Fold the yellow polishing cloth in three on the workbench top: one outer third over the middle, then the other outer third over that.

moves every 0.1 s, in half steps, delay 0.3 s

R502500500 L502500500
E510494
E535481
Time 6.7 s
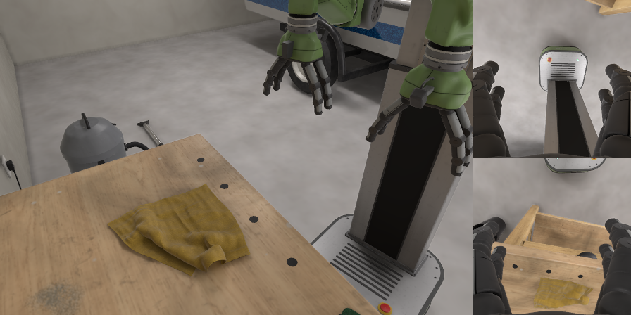C535 R534588433500600500570500429126t518426647i518574647m482574647r482426647e581553488 L579588378500600500430500571126t518574647i518426647m482426647r482574647e643553412

E567463
E592449
E598446
E581455
hold
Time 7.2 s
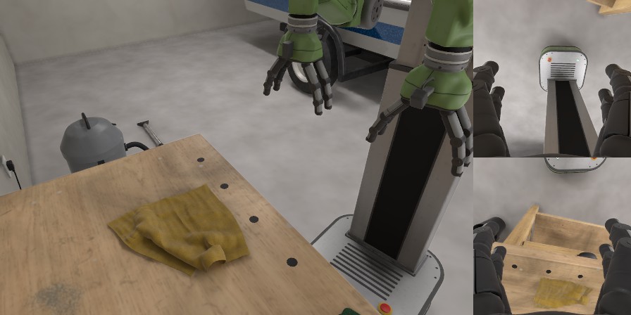C535 R534588433500600500570500429126t518426647i518574647m482574647r482426647e581553488 L579588378500600500430500571126t518574647i518426647m482426647r482574647e643553412

hold
hold
hold
hold
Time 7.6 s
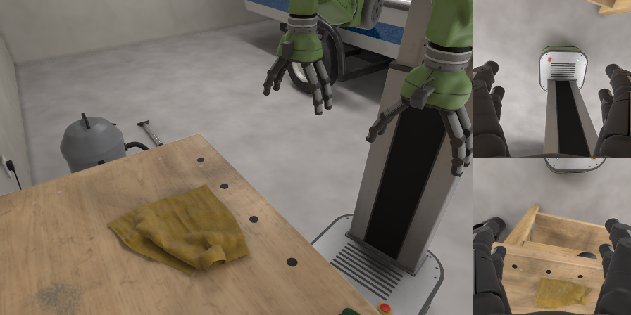C535 R534588433500600500570500429126t518426647i518574647m482574647r482426647e581553488 L579588378500600500430500571126t518574647i518426647m482426647r482574647e643553412

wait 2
R490496494496506502500t500504500i500496500m500496500r500504500 L485496498495498504500t500495500i500505500m500505500r500495500
R479492484493514503500t500510500i500490500m500490500r500510500 L466492490492496509500t500490500i500510500m500510500r500490500
R470488476491520504500t500512500i500489500m500489500r500511500 L450488485490496512500t500489500i500512500m500512500r500488500
R466488471491524504500t500510500i500489500m500489500r500511500 L444488481487494513500t500490500i500511500m500511500r500489500
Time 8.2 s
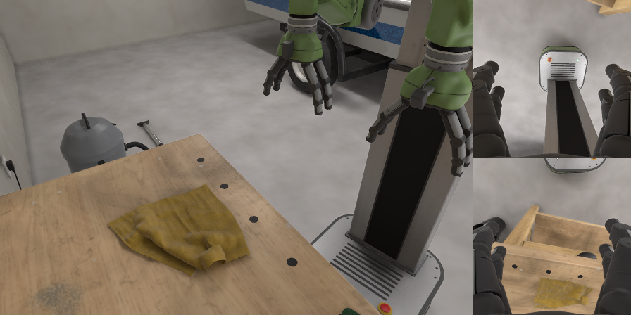C535 R534588433500600500570500429126t518426647i518574647m482574647r482426647e581553488 L579588378500600500430500571126t518574647i518426647m482426647r482574647e643553412

R463488469491526504500t500507500i500489500m500489500r500511500 L440488479486494515500t500493500i500511500m500511500r500489500
R464488468491526504500t500505500i500489500m500489500r500511500 L437488479487494513500t500495500i500511500m500511500r500489500e465512487
R465486469491524504500t500505500i500489500m500489500r500511500 L439486480490494512500t500495500i500511500m500511500r500489500
R464486470492524502500t500506500i500489500m500489500r500511500 L441486481491494511500t500494500i500511500m500511500r500489500
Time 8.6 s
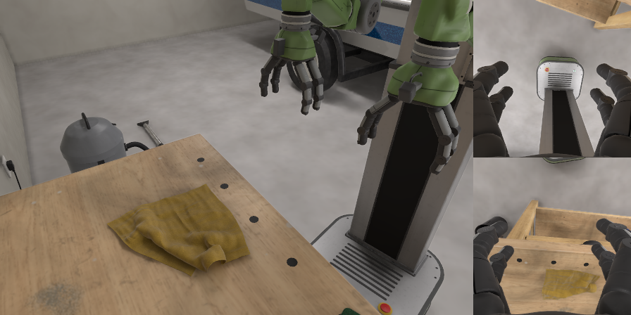C535 R528587428498600495560497420106t518439647i518561647m482561647r482439647e577555484 L570587375493600493428500569106t518561647i518439647m482439647r482561647e637556409

R464486470493526500500t500507500i500489500m500489500r500511500e470496472 L441486481492494509500t500492500i500511500m500511500r500489500
R463488469496526500500t500508500i500489500m500489500r500511500 L439488480494494506500t500492500i500512500m500512500r500488500
R464486468496524500500t500509500i500489500m500489500r500511500 L438486478497494505500t500491500i500512500m500512500r500488500
R464486468497524498500t500509500i500488500m500488500r500512500e465492466 L438486478498494503500t500491500i500512500m500512500r500488500
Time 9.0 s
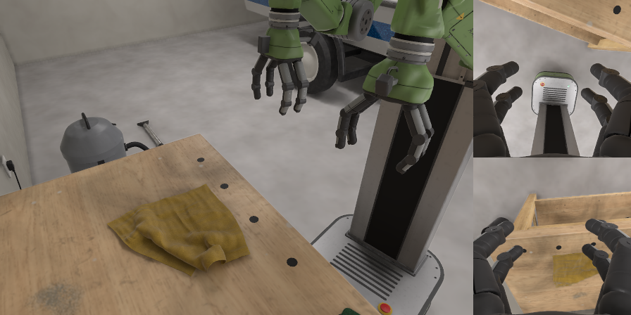C535 R521584421495599490546493411085t518446647i518548647m482548647r482452647e571557477 L557584370486598485425499566085t518554647i518453647m482453647r482547647e629558406

R464486468497526498500t500509500i500488500m500488500r500512500e465486466 L438486478499492502500t500491500i500511500m500511500r500489500
R464486470498526496500t500510500i500494500m500494500r500506500e464482468 L439486480499494502500t500490500i500506500m500506500r500494500
R464486470499526494500t500512499i500495499m500495499r500505499e462480466 L439486480499494502500t500488500i500505500m500505500r500495500
R464486470499526494500t500505499e460476465 L442486480500494500500t500495499i500502499m500502499r500498499
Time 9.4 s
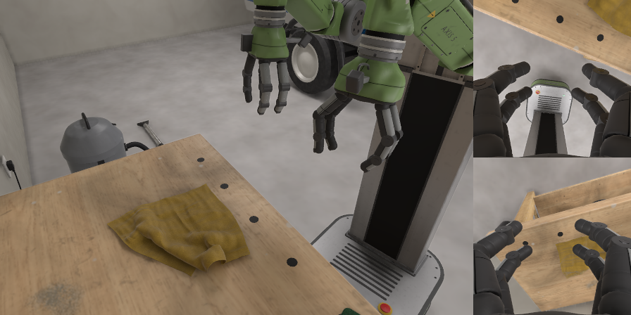C535 R513582414494599488529490405061t518457647i518534647m482534647r482466647e564556471 L544582365484597482422499562060t518543647i518467647m482467647r482533647e618556402

R464486468502524494500t500507498i500485496m500485496r500515496e463470465 L440486479500494500500t500492498i500514496m500514496r500486496e465486487
R464486468502524494500t500502500i500499500m500499500r500501500e460468463 L440486479502494501500t500497500i500501500m500501500r500499500e440478476
R464488468501524491500t500504501e457468463 L438488478502494501500t500496499i500504499m500504499r500496499e438474475
R464488468502526489500t500502500i500501500m500501500r500499500e457464463 L440486476502494501500t500498501i500494502m500494502r500506502e465486485
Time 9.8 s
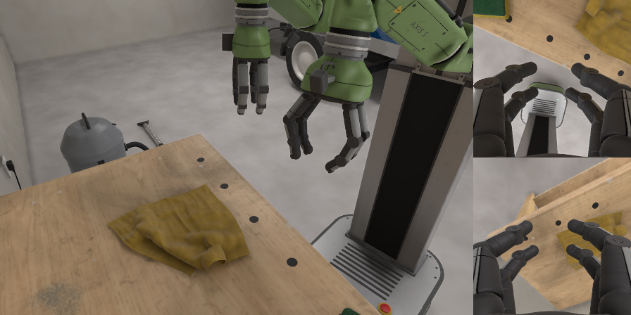C535 R505580408496599489510489401041t518469646i518527646m482527646r482473646e557551464 L531579361486597481419500559040t518530647i518474647m482474647r482526647e605551398

R464486468502526489500t500510498i500486496m500486496r500514496e455458462 L440486479500494500500r500504501e443460478
R464484470505526489500t500501501i500502501m500502501r500498501e454458461 L440486479502494497500i500496501m500496501e465474487
R464484470505524489500t500499501e449456461 L440484479504494498500e440442476
R464488470506524487500e446456459 L442488480504492498500
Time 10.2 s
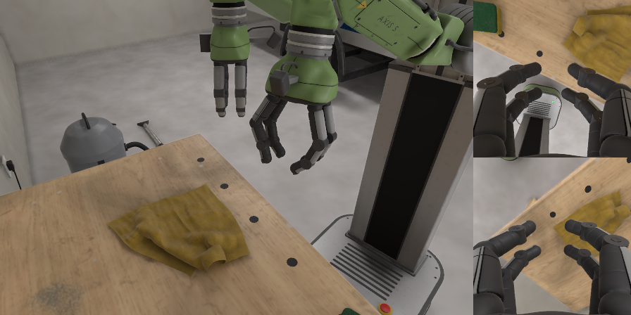C535 R497577401501600491492491401034t518473646i518524646m482523646r482477646e548543456 L517577356486597481417499555031t518526646i518479646m482479646r482521646e593546394

R469486471503520488500e453454466 L448484481503494499500e468458487
R478492479504516490500e474478481 L464494486503496499500e463456484
R490490489500510496500e479482484 L482494491e480470490
Re490494494 L497492498e490482494
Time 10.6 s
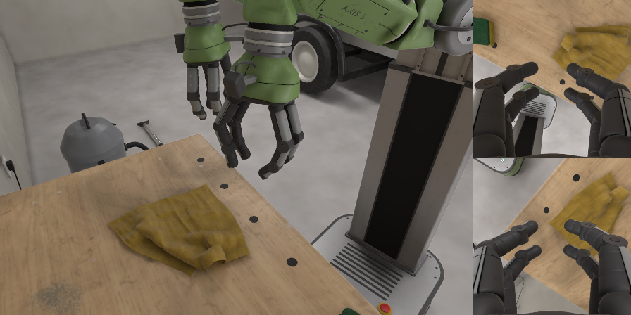C535 R489575394509599495474497404033t518475647i518524647m482524647r482476647e538534448 L505574352490598482414500551034t518525647i518475647m482475647r482525647e581534389

R505498503500500500500 Le497500498
hold
hold
hold
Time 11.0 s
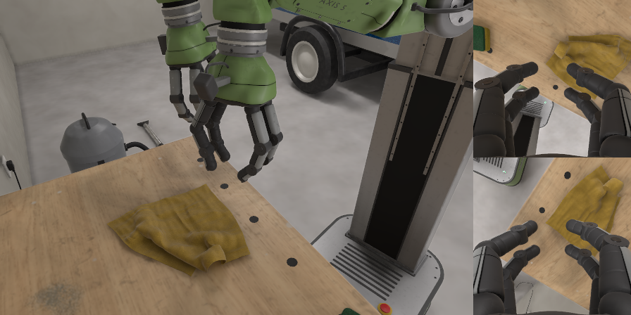C535 R485574391514599495466500406034t518475647i518525647m482525647r482475647e534529445 L499574350491598484413500549034t518525647i518475647m482475647r482525647e576528387

hold
R504498500 L506498499
L507498500
hold
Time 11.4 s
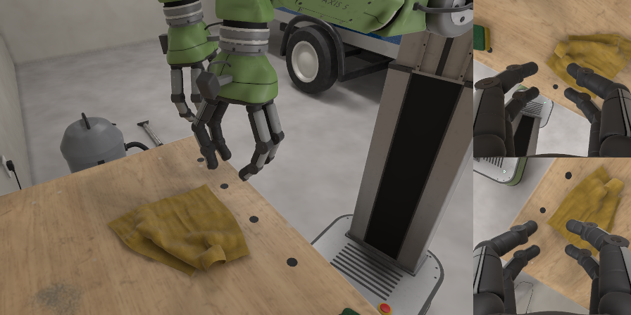C535 R486574392513599495466500406034t518475647i518525647m482525647r482475647e534529445 L499573350491598484413500549034t518525647i518475647m482475647r482525647e576529387

R504498500
hold
hold
R504502500e496504495 L504502500e497498498
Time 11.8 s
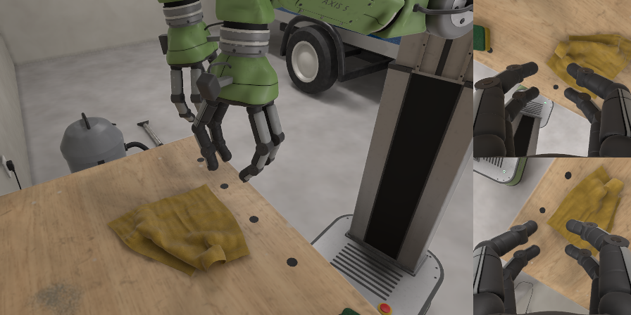C535 R486574392513599495466500406034t518475647i518525647m482525647r482475647e534530445 L499574350491598484413500549034t518525647i518475647m482475647r482525647e576529387

R504510500e498514496 L504510500e497508498
R504524500e497526498 L504524500e497522498
R503538502e497536498 L504538500e498532499
R502542501e497540498 L504540500e498534499
